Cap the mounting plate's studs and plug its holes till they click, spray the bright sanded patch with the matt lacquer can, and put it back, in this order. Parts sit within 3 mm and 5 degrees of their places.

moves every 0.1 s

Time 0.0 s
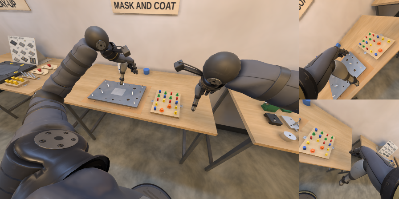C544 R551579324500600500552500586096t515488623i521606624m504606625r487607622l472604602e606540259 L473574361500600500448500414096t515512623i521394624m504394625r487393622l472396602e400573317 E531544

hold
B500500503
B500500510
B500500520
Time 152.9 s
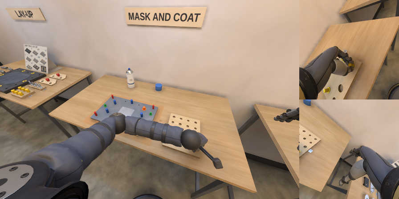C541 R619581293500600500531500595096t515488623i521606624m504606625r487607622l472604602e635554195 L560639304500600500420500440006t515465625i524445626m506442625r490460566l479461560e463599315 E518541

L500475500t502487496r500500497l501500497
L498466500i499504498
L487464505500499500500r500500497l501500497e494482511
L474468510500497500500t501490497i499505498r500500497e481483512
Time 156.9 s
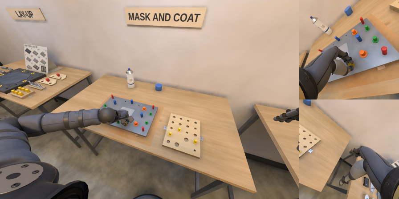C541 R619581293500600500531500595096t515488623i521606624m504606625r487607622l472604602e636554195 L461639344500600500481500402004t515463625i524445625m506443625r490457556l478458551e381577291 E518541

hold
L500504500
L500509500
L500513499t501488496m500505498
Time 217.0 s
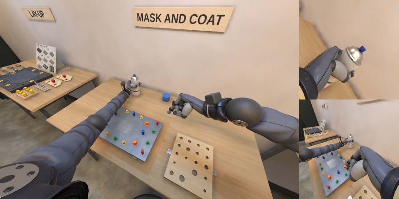C541 R521581316434575504486483598000t521544580i517547624m506543575r490540566l477539559e625568252 L477620437583504555555503417023t514477621i519435621m504444623r487437621l472420609e438601314 E518541

L500504499500500500500
L500504499
L500506499
L500499500
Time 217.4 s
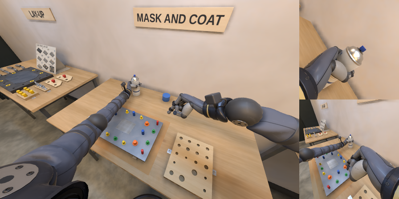C541 R521581316434575504486483598000t521544580i517547624m506543575r490540566l477539559e625568252 L477621437583503555555504417023t514477621i519435621m504444623r488437621l472420609e439600316 E518541

L499499500
hold
hold
hold
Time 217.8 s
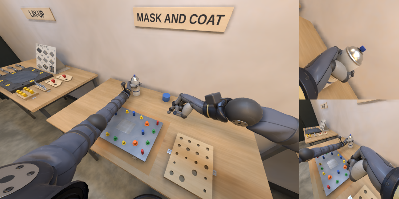C541 R521581316434575504486483598000t521544580i517547624m506543575r490540566l477539559e625568252 L477621437583504555555503417023t514477621i519435621m504444623r488437621l472420609e438601315 E518541

hold
Lt502461485i501518495m500509496r501505499l500502500
Lt500486497i501506499m500503499r500502500l500501500
Lt500501500i500499500m500499500r500499500l500499500
Lt500501500i500498500m500498500r500498500l500498500
Lt500502500i499497500m500497500r500497500l500498500
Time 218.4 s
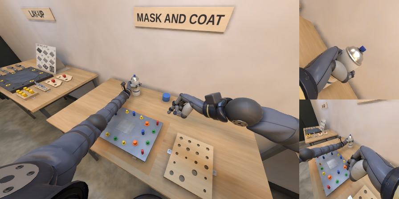C541 R521581316434575504486483598000t521544580i517547624m506543575r490540566l477539559e625568252 L477621437583504555555503417029t514481621i519432622m504441623r487435621l472418609e438601315 E518541

Lt499502500i500497501m500497500r500496500l500498500
Lt500512502i500485503m500481501r500481500l499488498
Lt500524502i502471503m500466501r500473501l499482495
Lt501525502i503470501m500471502l500483494
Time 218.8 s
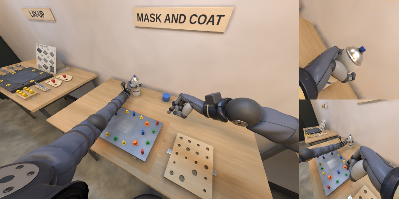C541 R521581316434575504486483598000t521544580i517547624m506543575r490540566l477539559e625568252 L477621437583504555555504417058t514493623i519416625m504424625r487419622l471407607e438601315 E518541

Lt501511501i502486500m500482500r500487500l501494498
Lt501498501i501501500l501502501
Li500506501m500498500l501506503
L499500499
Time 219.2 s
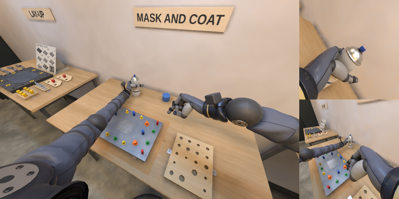C541 R521581316434575504486483598000t521544580i517547624m506543575r490540566l477539559e625568252 L477621437583504555555504417082t515502624i521404625m504406625r487406622l472402606e438601315 E518541

L495500496l500502501
L491500493
L487500491
L483498489
